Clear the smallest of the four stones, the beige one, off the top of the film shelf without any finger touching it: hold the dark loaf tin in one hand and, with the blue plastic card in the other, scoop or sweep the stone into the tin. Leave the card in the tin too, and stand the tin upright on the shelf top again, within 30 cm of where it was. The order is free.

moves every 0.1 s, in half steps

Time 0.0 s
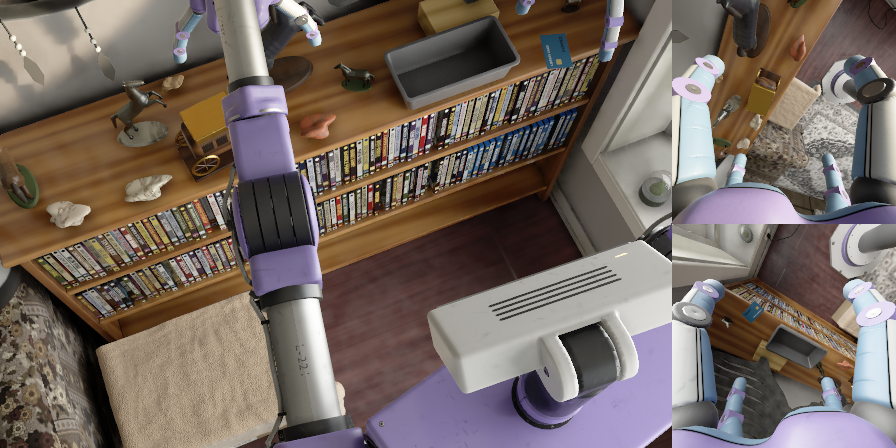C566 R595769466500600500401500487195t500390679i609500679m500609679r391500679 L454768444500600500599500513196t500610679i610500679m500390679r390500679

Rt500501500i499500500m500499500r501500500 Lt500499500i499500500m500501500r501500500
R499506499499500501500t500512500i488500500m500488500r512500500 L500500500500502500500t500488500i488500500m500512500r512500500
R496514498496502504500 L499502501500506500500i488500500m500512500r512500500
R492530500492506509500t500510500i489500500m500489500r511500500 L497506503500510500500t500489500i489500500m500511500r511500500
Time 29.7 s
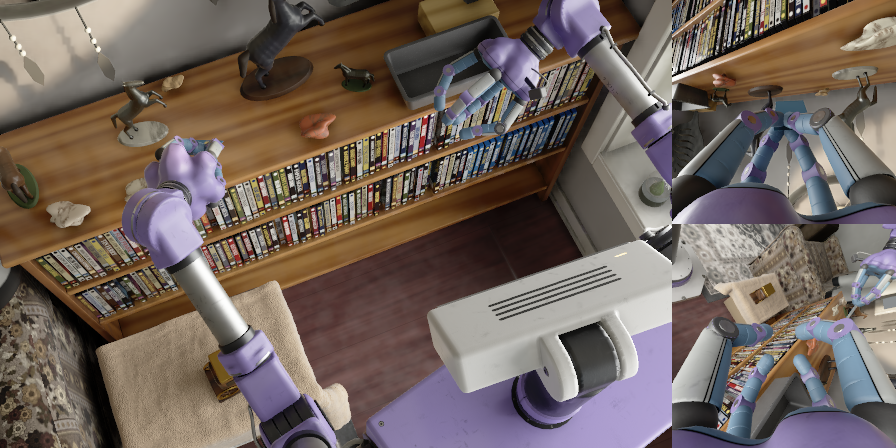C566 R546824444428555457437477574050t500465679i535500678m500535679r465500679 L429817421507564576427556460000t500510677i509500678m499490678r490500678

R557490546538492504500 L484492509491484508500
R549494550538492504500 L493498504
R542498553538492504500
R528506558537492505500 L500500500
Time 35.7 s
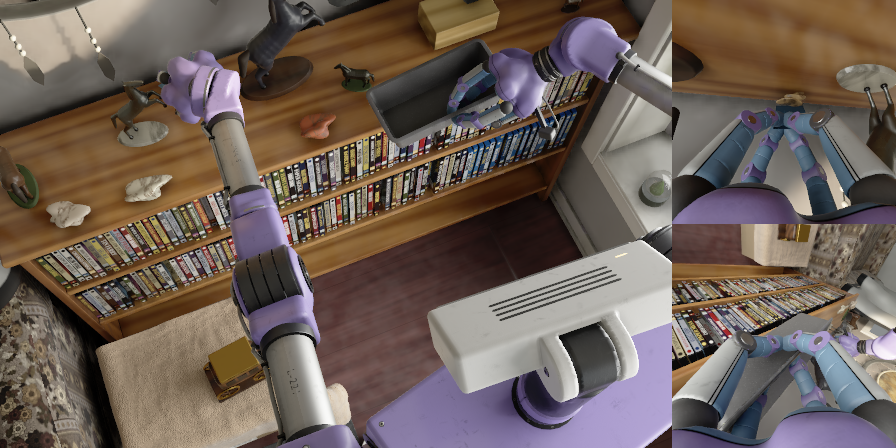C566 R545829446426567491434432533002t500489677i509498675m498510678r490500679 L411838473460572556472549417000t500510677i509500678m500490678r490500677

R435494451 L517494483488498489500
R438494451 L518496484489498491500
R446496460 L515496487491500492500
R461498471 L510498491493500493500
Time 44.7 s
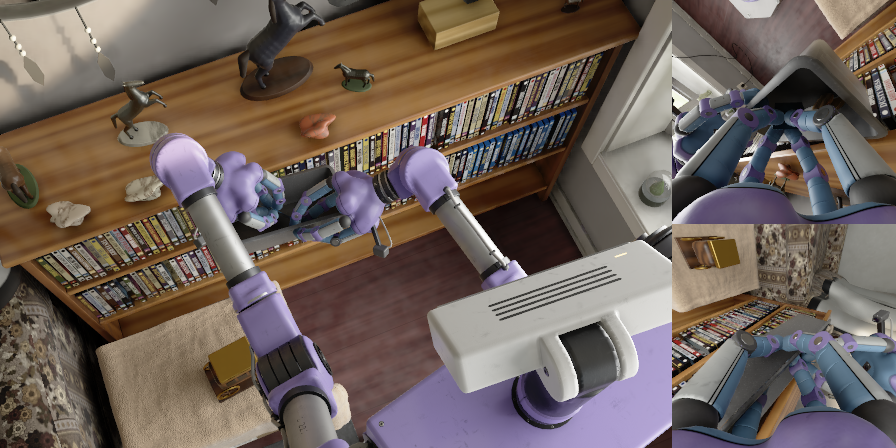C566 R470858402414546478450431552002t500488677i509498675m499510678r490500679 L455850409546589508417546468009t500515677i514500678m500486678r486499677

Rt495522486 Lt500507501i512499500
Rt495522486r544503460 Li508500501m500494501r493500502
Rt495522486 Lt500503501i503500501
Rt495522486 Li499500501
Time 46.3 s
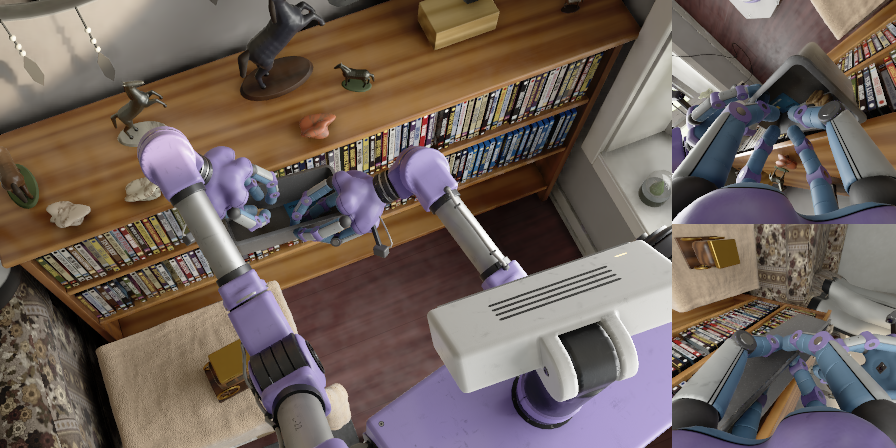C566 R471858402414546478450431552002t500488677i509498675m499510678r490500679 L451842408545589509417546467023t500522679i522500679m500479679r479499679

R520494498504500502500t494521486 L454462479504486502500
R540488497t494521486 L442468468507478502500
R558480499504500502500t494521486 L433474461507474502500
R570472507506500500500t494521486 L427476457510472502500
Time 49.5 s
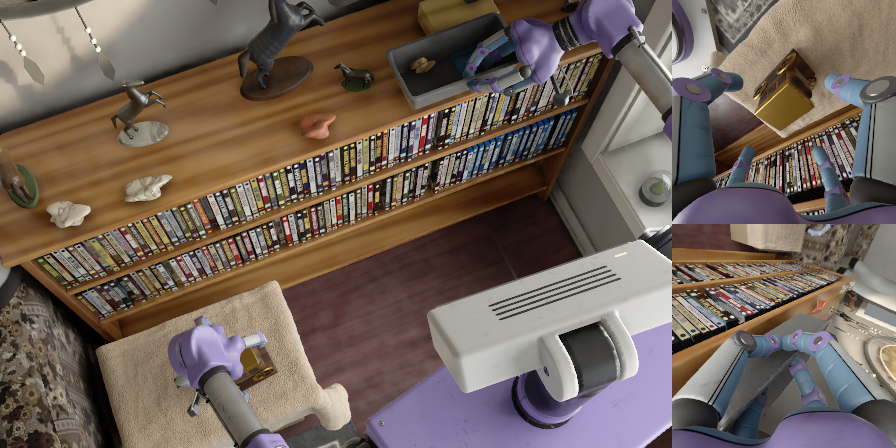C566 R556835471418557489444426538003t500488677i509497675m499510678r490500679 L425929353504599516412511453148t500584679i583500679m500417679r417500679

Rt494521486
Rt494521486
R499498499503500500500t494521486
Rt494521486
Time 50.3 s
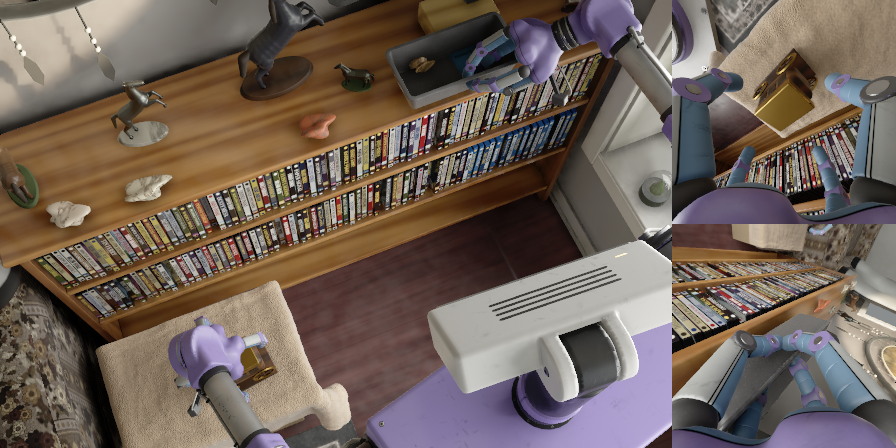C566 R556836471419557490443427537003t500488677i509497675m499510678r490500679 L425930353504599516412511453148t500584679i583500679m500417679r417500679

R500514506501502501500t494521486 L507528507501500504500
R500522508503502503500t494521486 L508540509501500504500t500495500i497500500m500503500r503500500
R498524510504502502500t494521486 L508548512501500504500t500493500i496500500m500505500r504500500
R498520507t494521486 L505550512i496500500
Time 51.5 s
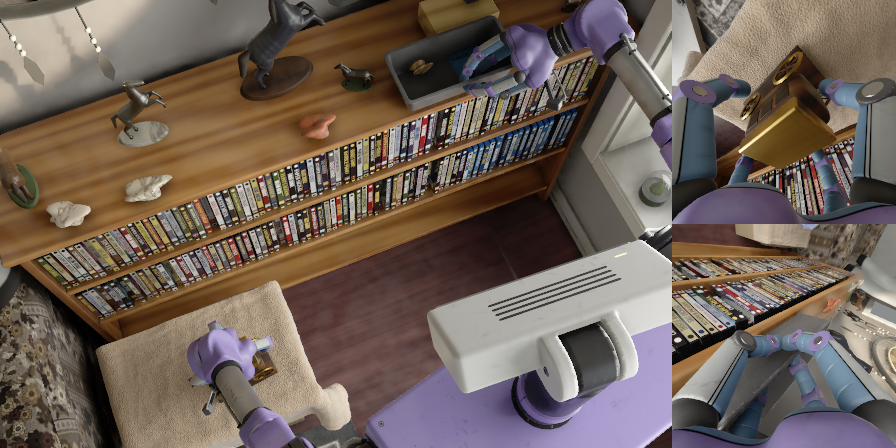C566 R556843474419558492444426537002t500488677i509497676m499510678r490500678 L426952358501599517412509454129t500575679i573500679m500427679r427500679

Rt494521486
R500504500499500501500t496518488i468503474m507455456r538500468 Lt500497500i496500500m500504500r504500500
Rt498508496i485501491m506479486r518500489 Lt500489500i488500500m500512500r512500500
Rt500499500i501500500m500501500r499500500 Lt500489500
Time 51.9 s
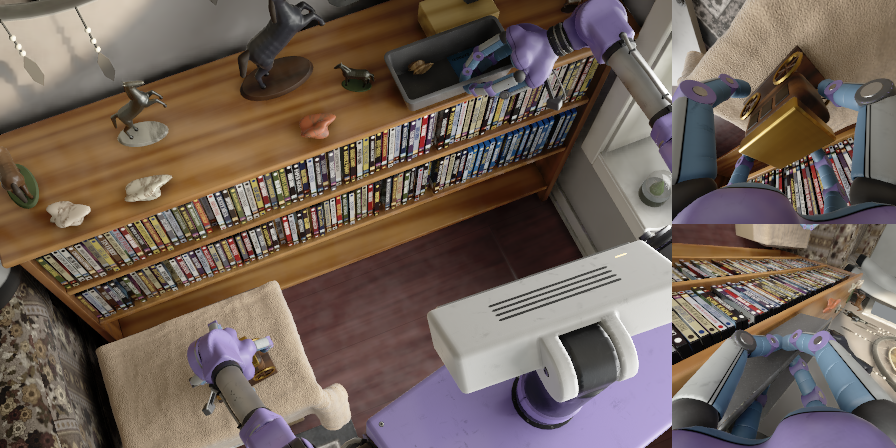C566 R556843474419558491444426537004t500487678i510497676m499510678r490500679 L426952358501599517412509454120t500570679i569500679m500431679r431500679

Rt500497500i503500500m500503500r497500500 Lt500488500i488500500m500512500r512500500
R500504497t500496500i505500500m500504500r496500500 Lt500500499i494500500m500506500r506500500
Rt500485500i515501501m501516499r483499499 Lt500490498i486500498m500516498r514500498
Ri515502502m502519499r480499498 Lt500476494i470500491m500534491r530500491
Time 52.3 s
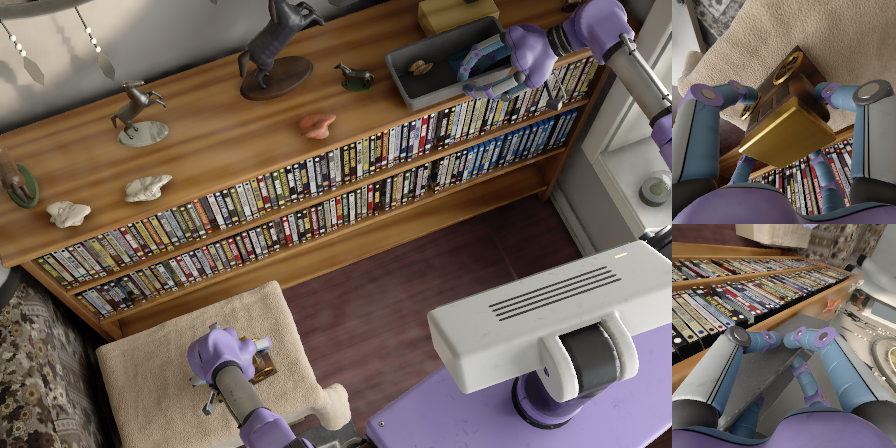C566 R555843473419558492444426537023t500477678i519498676m499520678r481501678 L426952358501598517412509454113t500567679i557500678m500435679r443500678

Rm502518499r479499498 Lt500463489i456500482m500550481r544500482
Rt500497501i507501502m501507501r484499499 Li466500485r534500485
Rm500500501r489498500 Li480500492r523500491
R501502501i502501501r494498501 L499500501r522500491
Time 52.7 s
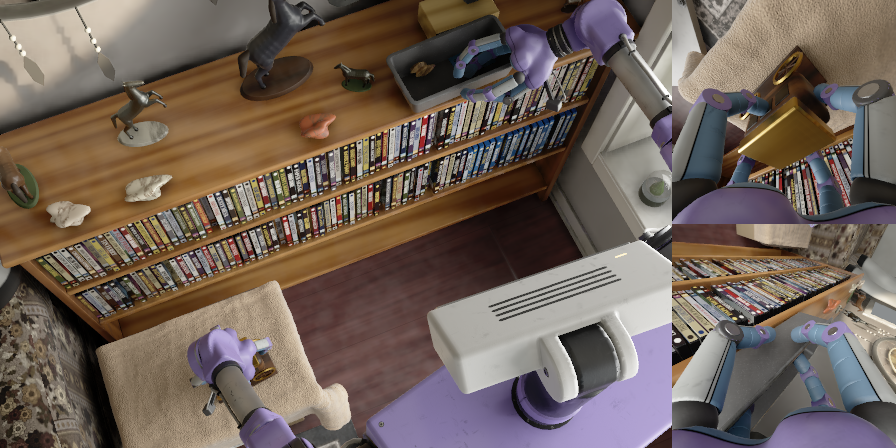C566 R555843473419558492443426536041t500471679i528499678m500531679r463500677 L426953357501599517412509453111t500566678i540500673m500436679r458500674

Rr498498502
Rr502499502
Rr504499501
Rr505500501
Rr505500500
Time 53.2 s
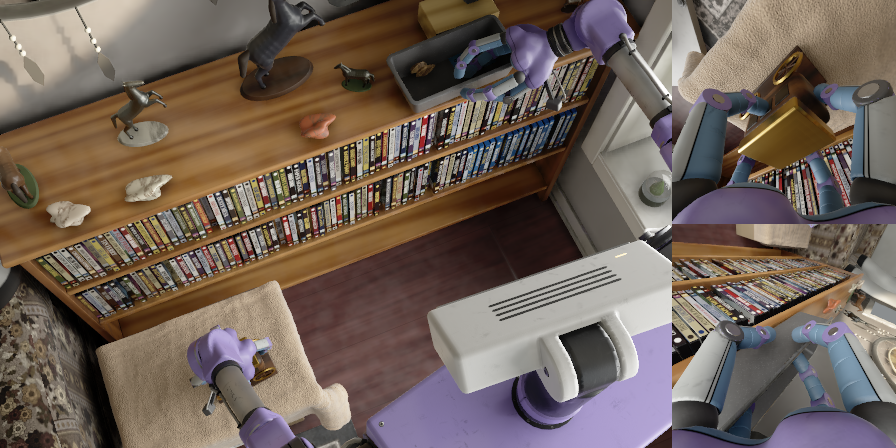C566 R555843473419558492443426537039t500471679i529500679m500530679r465499679 L426953357501599517412509453111t500566678i540500673m501436679r458500674

Rr505500500
Rr505500500
Rr504500500
hold
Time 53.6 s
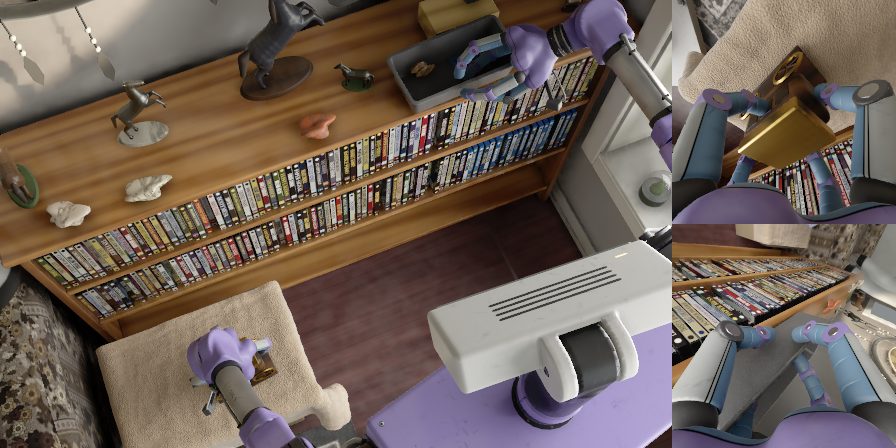C566 R556843474419558491444426537039t500471679i529500679m500530679r471500679 L426953357501599517412509453111t500566678i540500673m501436679r458500674

R501500499r502500500 L500496500
R503494500 L500490500
R506486500 L500478500
R510474499r499500500 L501464501
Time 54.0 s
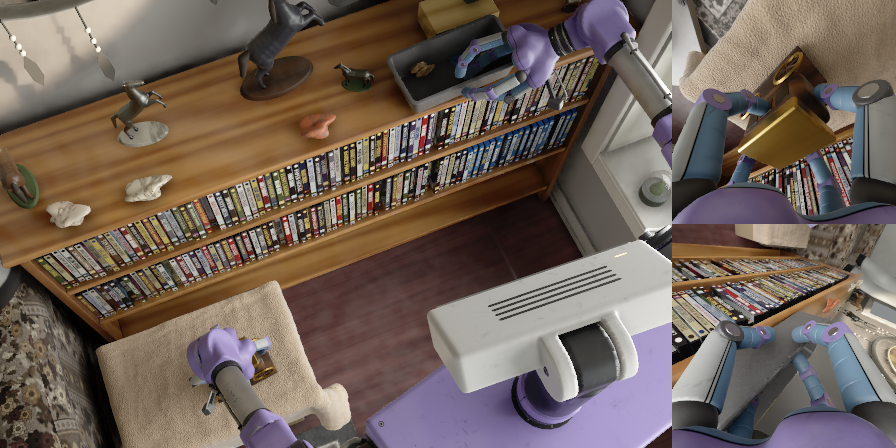C566 R556842474419557491444426537039t500471679i529500679m500530679r472500679 L426951357501599517412509453111t500566678i540500673m501436679r458500674

R514466498 L500446503m498549482r522501492
R514458498497500500500 L497430505501500501500
R510452494493500498500r499500500 L497416508504500502500
R508446491492500497500 L495406512
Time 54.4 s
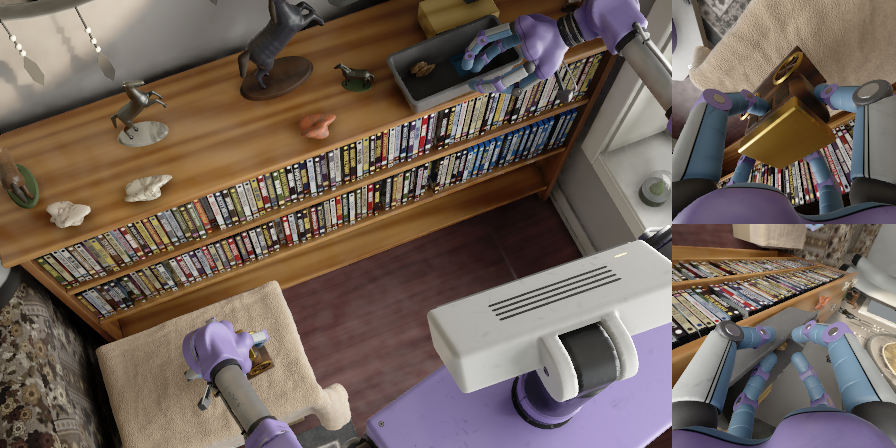C566 R559833473419558490444427539039t500471679i529500679m500530679r471500679 L426937358500598519412508453111t500566678i540500673m500436679r457500675

R504444483490500495500 L493398517504500502500
R498450470489500497500 L492392518506500500500
R491456454488498495500t500491500i510500500m500509500r491500500 L493392517506500500500
R484464437486498496500t500479500i521500500m500520500r479500500 L492392518504502502500
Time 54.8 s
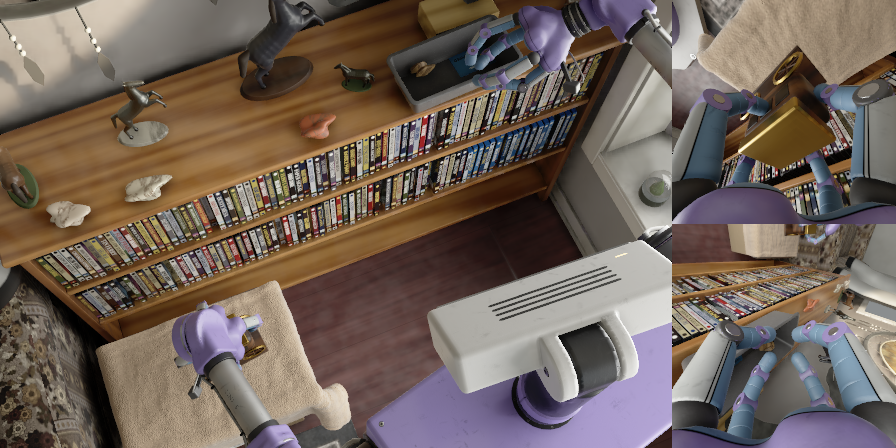C566 R558823466421560486441432544042t500469679i530500679m500531678r470500679 L425915362498598522412509453111t500566678i540500673m500436679r457500675

R480470427485500495500 L493392519504502502500
R479476422485500495500 L495392518506500500500
R480478429486498496500 L495392518506500500500
R486484448490498498500 L493392519506500500500
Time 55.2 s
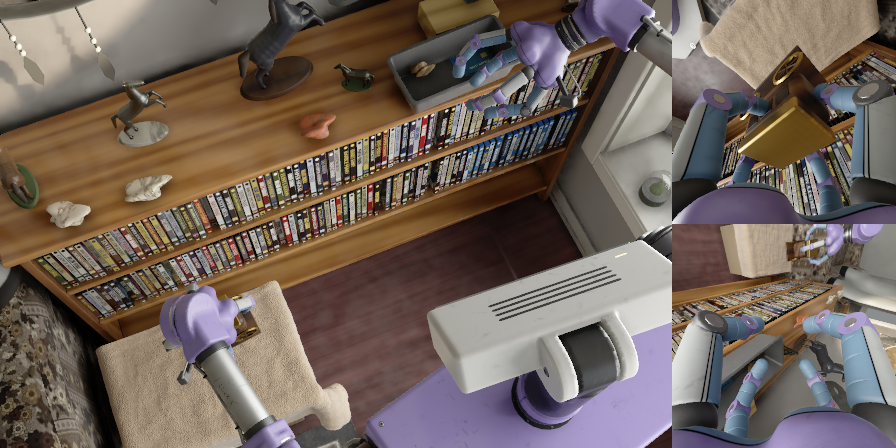C566 R554817451423561480439440551079t500450679i549500679m500549679r451500679 L423893365497597526412510454111t500566678i540500673m500436679r457500675

R493490468493498498500 L492392521505500503500
L492392518505500503500
R500498497 L493390519506500500500
L493390519506500500500
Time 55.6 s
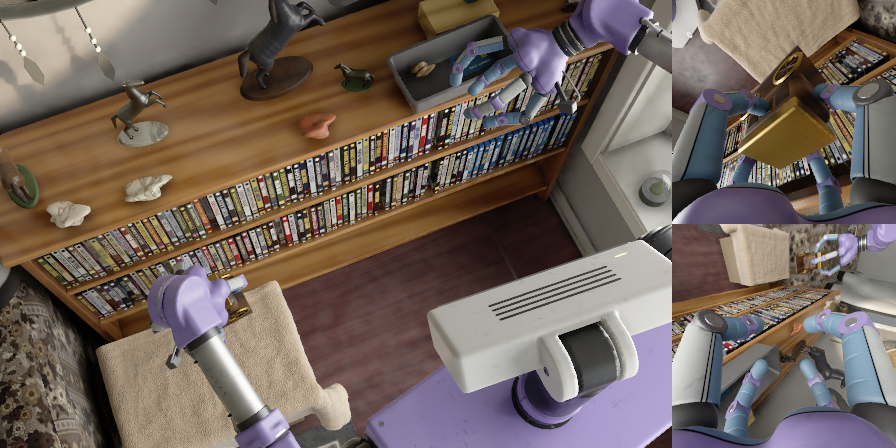C566 R553816447424561478438442552080t500450679i549500679m500549679r450500679 L422871369495595530412510454111t500566678i540500673m500436679r457500675

R500500500 L490392519504500502500
L490390519504500502500i481501492m498549481r522501490
L493392522506500500500
L494394527506500500500
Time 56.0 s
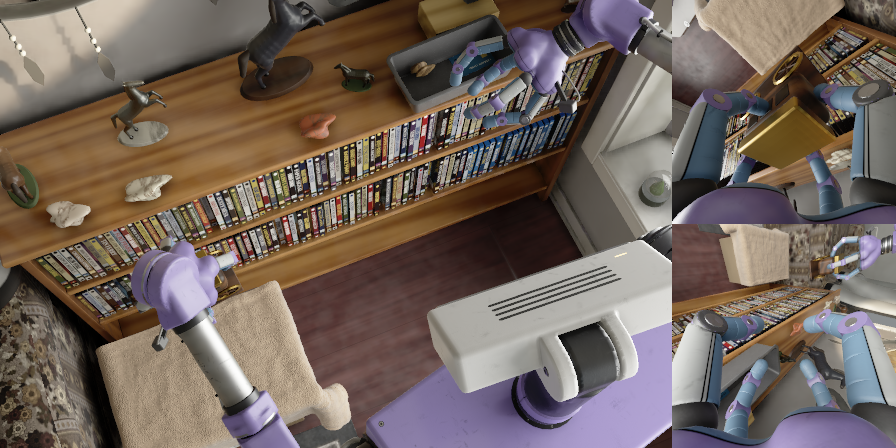C566 R553816447424561477438442552080t500450679i549500679m500549679r450500679 L420848373494594533412510454111t500566678i540500673m500436679r458500674

L497398535504500502500
L498406549505500503500
L501414561507500502500
L502422565506500500500
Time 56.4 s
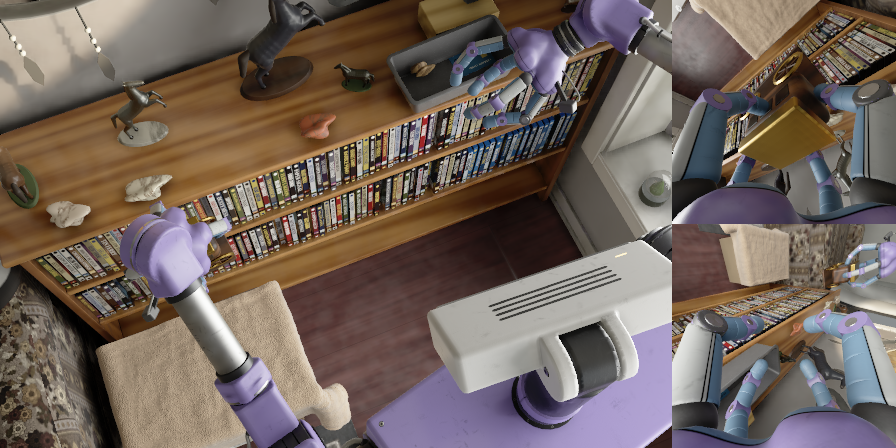C566 R553816447424561477438442552080t500450679i549500679m500549679r450500679 L420829382492593537412511454111t500566678i540500673m500436679r458500674

L503432561504500502500
L504448547504500502500
L501468528
L499486511
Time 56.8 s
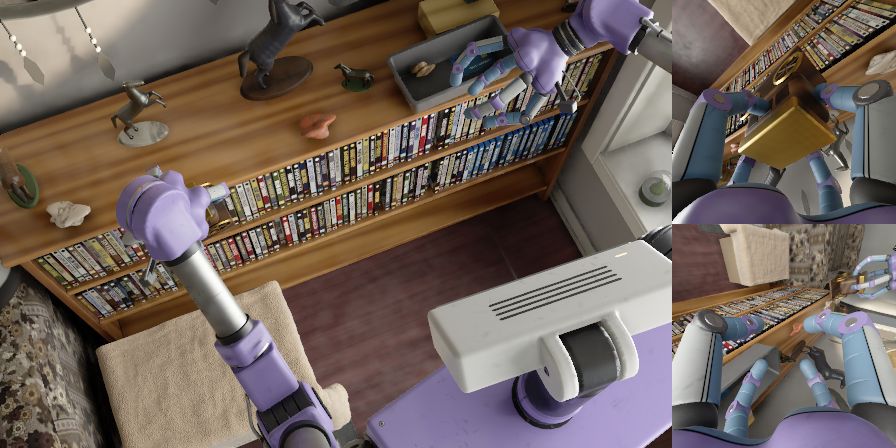C566 R553816447424561477438442552080t500450679i549500679m500549679r450500679 L421818392492592539412511455111t500566678i540500673m500436679r458500674

hold
hold
hold
L504498510
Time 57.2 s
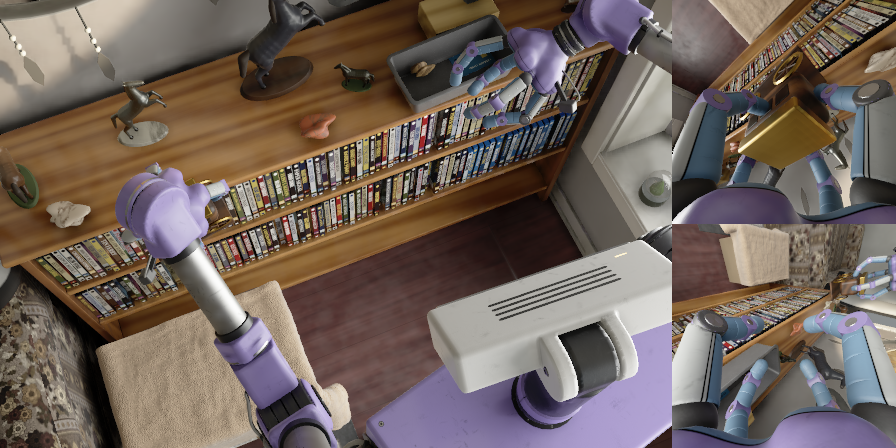C566 R553816447424561477438442552080t500450679i549500679m500549679r450500679 L421818393492592539412511455111t500566678i540500673m500436679r458500674

L506498524497500500500
L510498545495500497500
L515498562493500495500
L517498570492500497500
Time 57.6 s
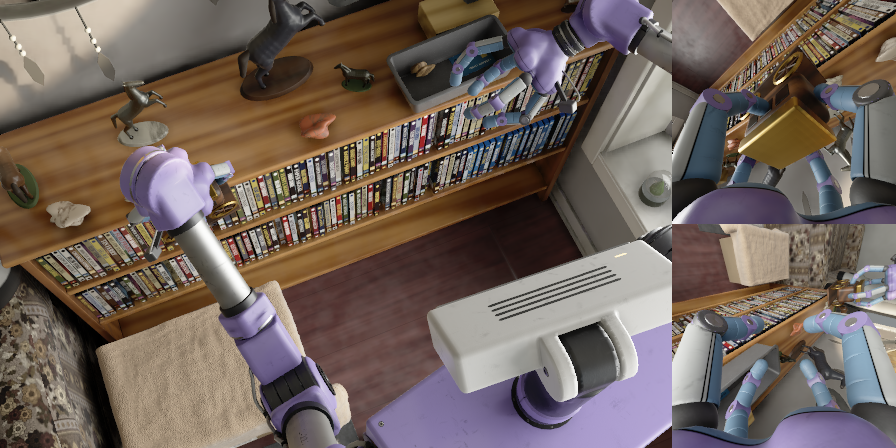C566 R553816447424561477438442552080t500450679i549500679m500549679r450500679 L423819403494594535412512454111t500566678i540500673m500436679r458500674

L518498575492500497500
L518498575492500497500
L518500575492500497500
L520498576493500498500
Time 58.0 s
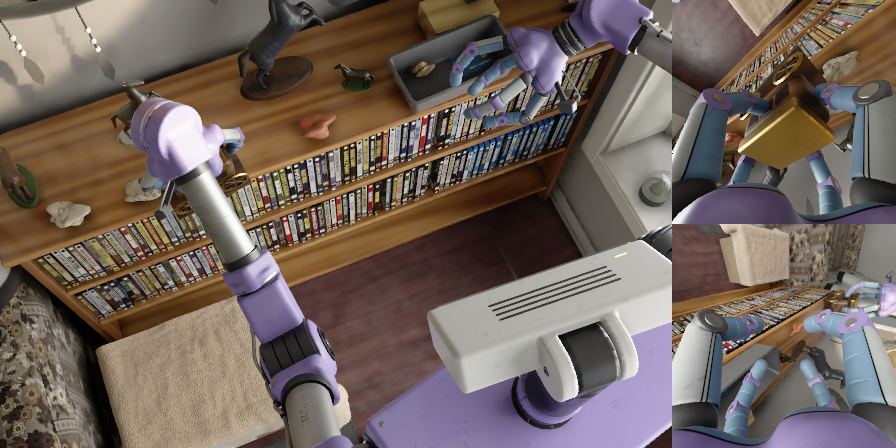C566 R553816447424561477438442552080t500450679i549500679m500549679r450500679 L427819418497596527412510453111t500566678i540500673m500436679r458500674

L517498576495498497500i481502493m497549481r522502491
L515498575493498495500
L514500573493500495500
L513506569495500497500
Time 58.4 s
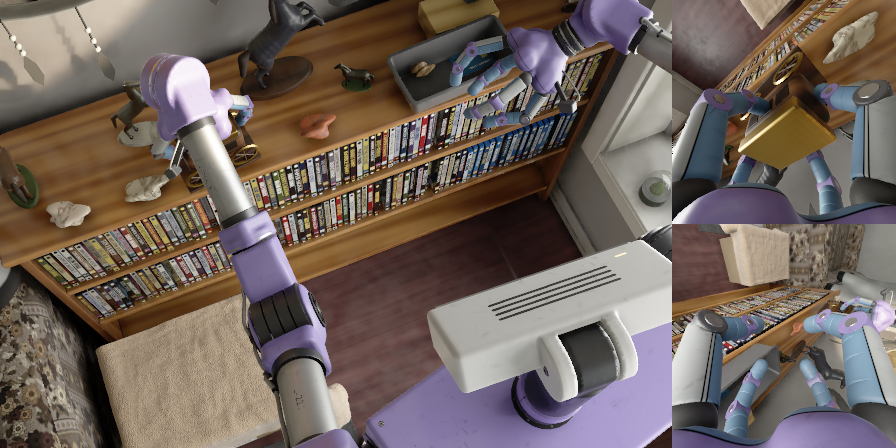C566 R553816447424561477438442552080t500450679i549500679m500549679r450500679 L430820434500598521413510453111t500566678i540500674m500436679r457500674

L506514558496500498500
L497524545
L490528533
L490528522
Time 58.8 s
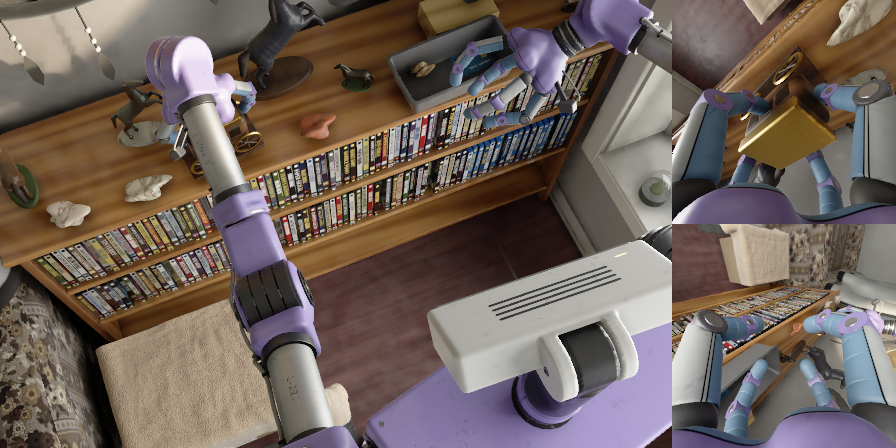C566 R553816447424561477438442552080t500450679i549500679m500549679r450500679 L430826443501598519413510452111t500566678i540500674m500436679r457501674

L494524514
L498518507
L497512503
L499504501
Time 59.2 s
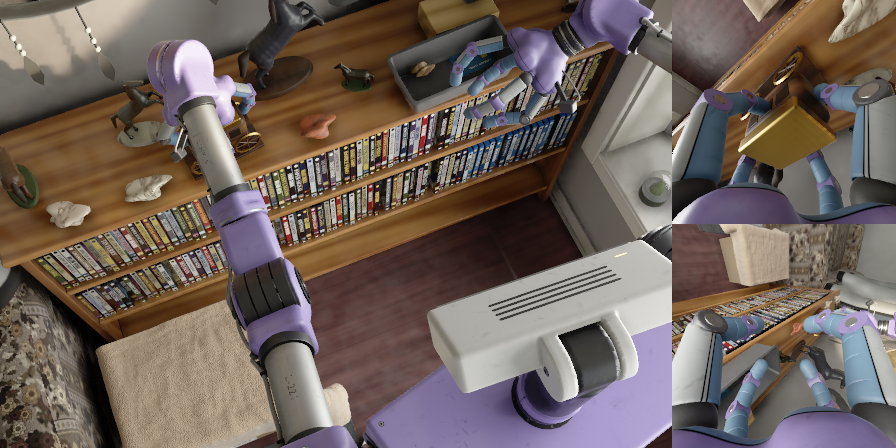C566 R553816447424561477438442552080t500450679i549500679m500549679r450500679 L429829444500598520413510452111t500566678i540500674m499436679r457501675

L500504500t500473494i485502494m498538488r517501494
Lt500491499i495501499m500514498r506500499
Lt500501500i501500500m500499500r499500500
Lt500503500i503500501m500497500r498500500
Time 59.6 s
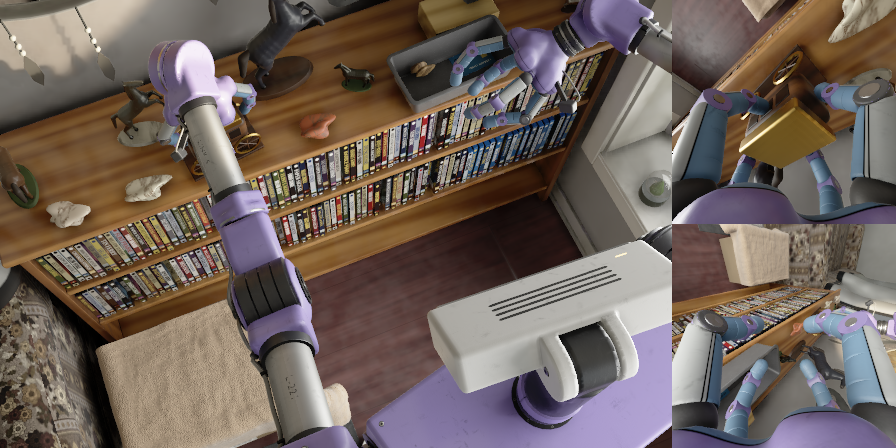C566 R553816447424561477438442552080t500450679i549500679m500549679r450500679 L430830444500598520413510452114t500568678i541500674m499434679r455500676

Lt500505500i505500501m500496500r496500500
Lt500512500i529500503m500489500r474500502
Lt500510500i529500503r469500502
Lt500503500i524500503m501496500r477500502
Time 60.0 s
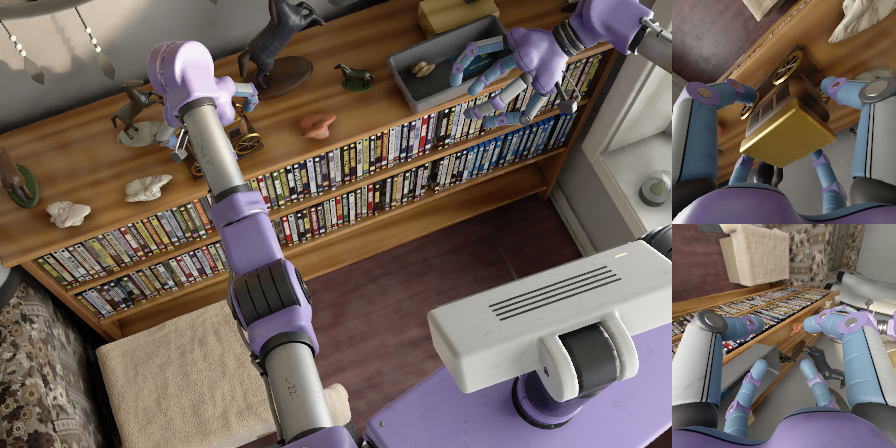C566 R553816447424561477438442552080t500450679i549500679m500549679r450500679 L430830444500598520413510452135t500579679i566500678m499424679r431500678

Lt500495500m501501500r491500501
hold
Lm500502500
Li501500500
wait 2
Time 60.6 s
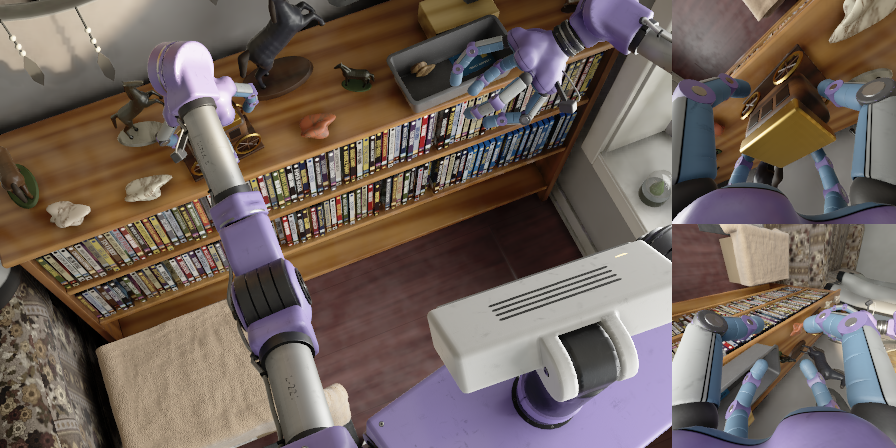C566 R553816447424561477438442552080t500450679i549500679m500549679r450500679 L430830444500598520413510452127t500573679i572500679m500427679r427500679

L500490497
L499478496
L500460492
L501446489
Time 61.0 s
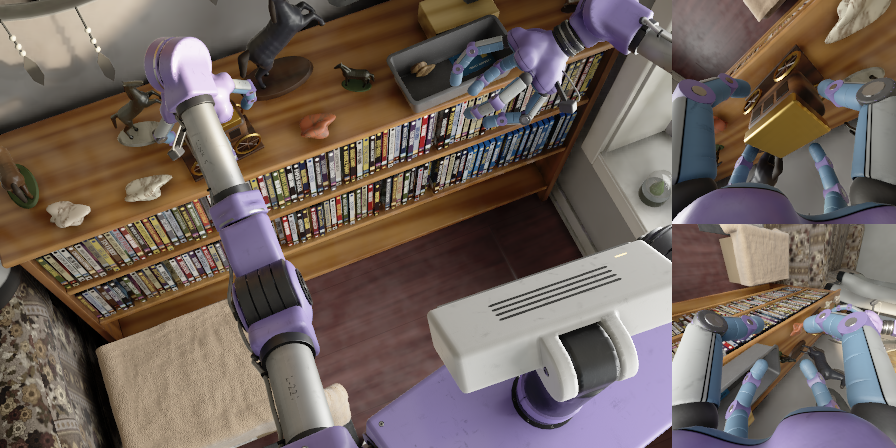C566 R553816447424561477438442552080t500450679i549500679m500549679r450500679 L430824443500598520413510452127t500573679i572500679m500427679r427500679

L501436486
L500434484
L496442471503500500500
L493452456508500503500
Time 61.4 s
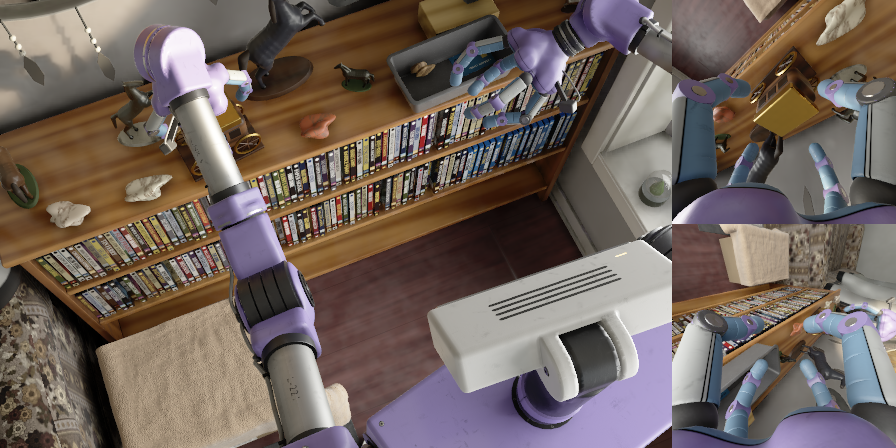C566 R553816447424561477438442552080t500450679i549500679m500549679r450500679 L429811438500597523413511452127t500573679i572500679m500427679r427500679

L488470438512500505500
L484482428517500507500
L481490418518500508500
L481492410521500508500
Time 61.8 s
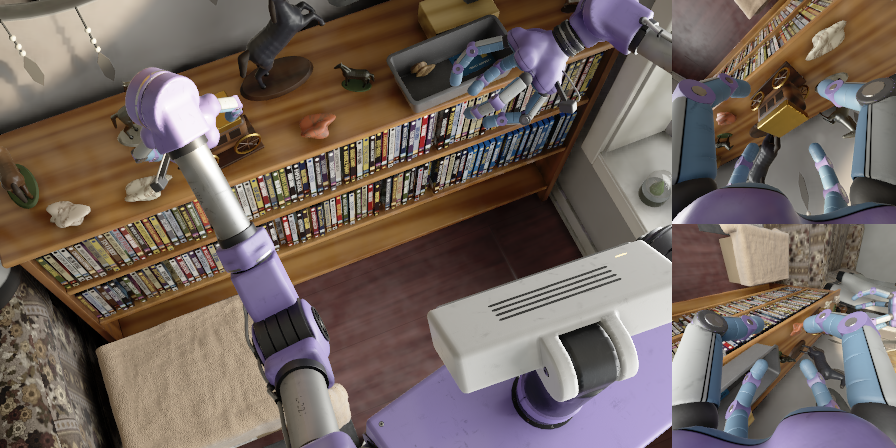C566 R553816447424561477438442552080t500450679i549500679m500549679r450500679 L426806423494593536412512454127t500573679i572500679m500427679r427500679

L479492404522500510500
L477492402522500510500
L481492412519500507500
L487496437515500505500
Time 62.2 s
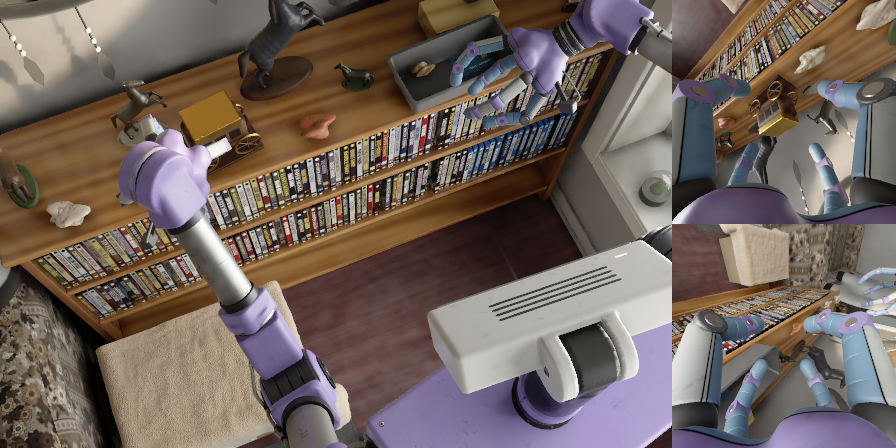C566 R553816447424561477438442552080t500450679i549500679m500549679r450500679 L421804405488586550411514456127t500573679i572500679m500427679r427500679

L492498461508500503500
L495500483
hold
hold
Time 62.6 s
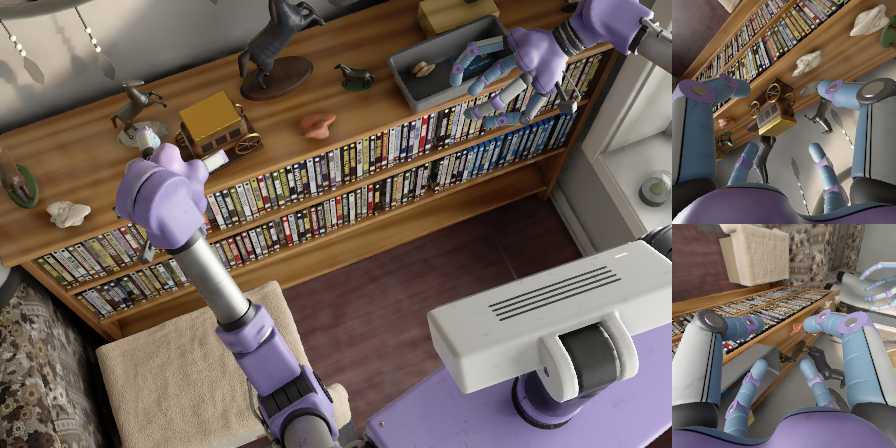C566 R553816447424561477438442552080t500450679i549500679m500549679r450500679 L420804401488584552411514456127t500573679i572500679m500427679r427500679

hold
hold
hold
hold
